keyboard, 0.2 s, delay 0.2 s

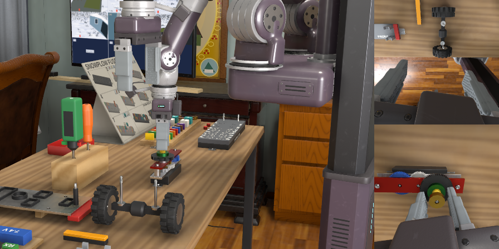R -57 356 1347, -1 100 -1, -6 -1 -100, 35. L -90 146 1022, 1 100 0, 44 0 90, 92. Base. Camera 461, 0 22 98, 100 -2 0

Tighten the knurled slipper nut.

R> x35
